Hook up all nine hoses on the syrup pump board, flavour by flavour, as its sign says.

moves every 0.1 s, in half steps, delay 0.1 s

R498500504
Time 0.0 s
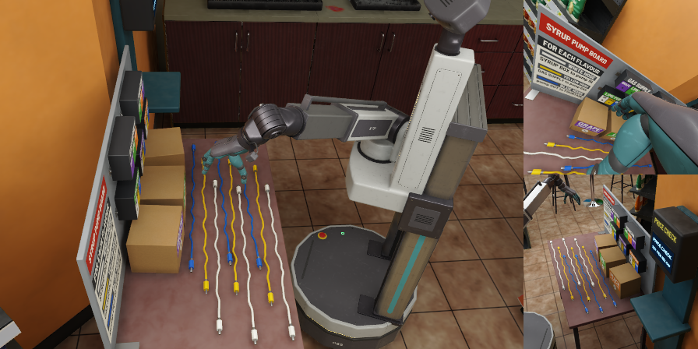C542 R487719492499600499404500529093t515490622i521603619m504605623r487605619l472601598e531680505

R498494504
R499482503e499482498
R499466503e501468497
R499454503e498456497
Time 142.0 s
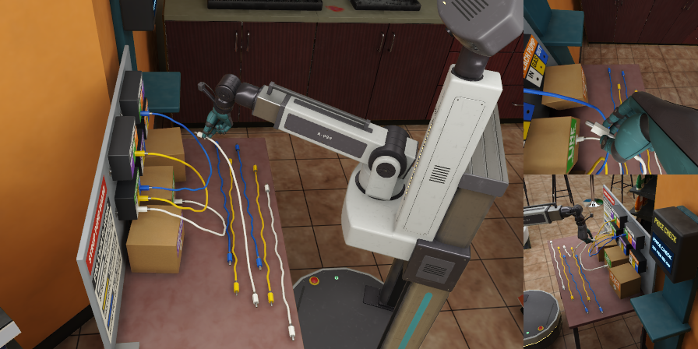C542 R462753579451580465527552581010t516535622i524561623m507558623r492529564l483531556e503704565

R426540475495466496500
R428550479494466494500
R428558483494464494500
R428562486494466494500
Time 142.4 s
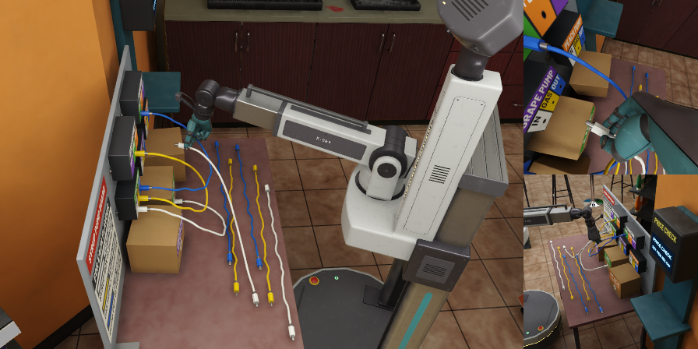C542 R446762573466580451507554584010t516535622i524561623m507558623r492529564l483531556e487712567

R432568488493470493500
R439568493493478493500
R454554498496488493500
R471536499
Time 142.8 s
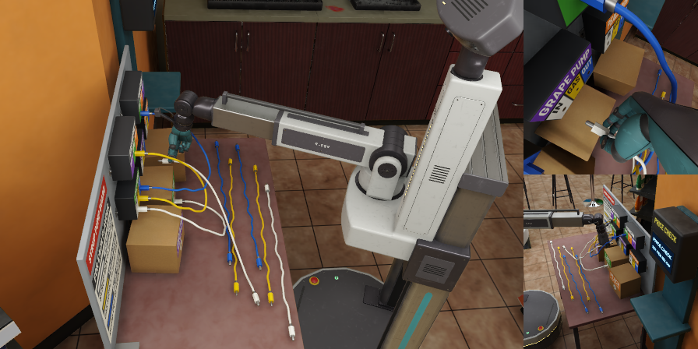C542 R433776570481579442493558581010t516535622i524561623m507558623r492529564l483531556e471722570

R488516500499498498500
hold
hold
hold
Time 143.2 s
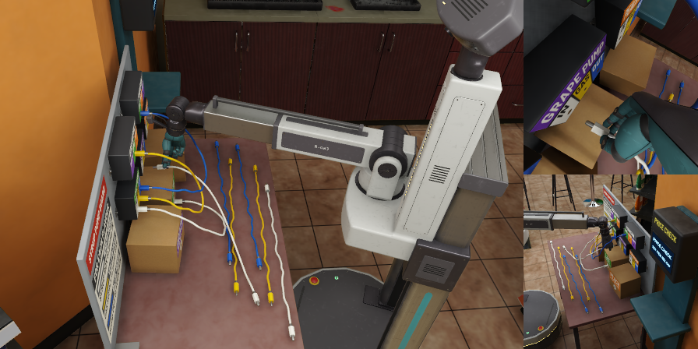C542 R430779570483579441492559581010t516535622i524561623m507558623r492529564l483531556e469724570

R488500500500502500500
R476500499
R467498499501502502500
R465498501499502503500
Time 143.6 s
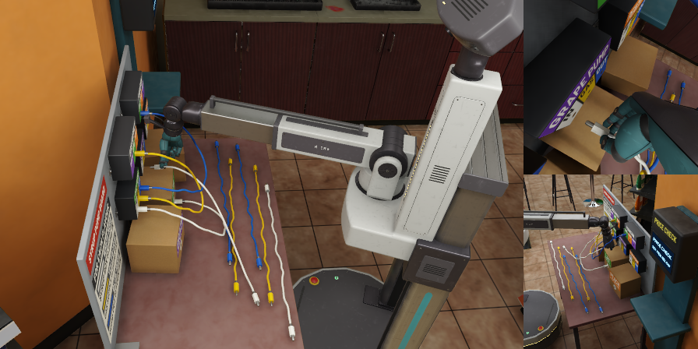C542 R426779569482579442493558581010t516535622i524561623m507558623r492529564l483531556e465724569

R471498499
R477500498
R483500499
R487500501
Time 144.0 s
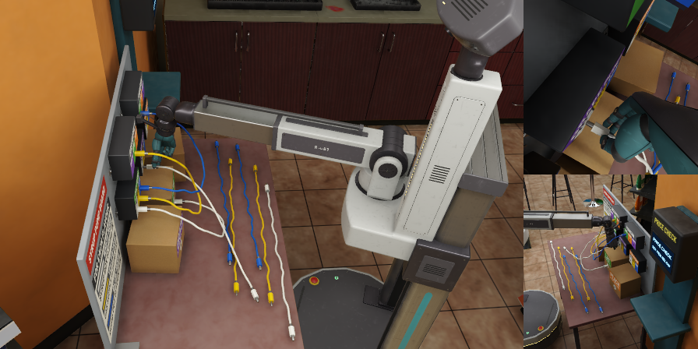C542 R420779569481579441493559581010t516535622i524561623m507558623r492529564l483531556e460724569

hold
R496500500
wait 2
R493500500499502503500t504527487i498486496m499484492l501500502
R490500499500504504500t505533482i497483494m498481490
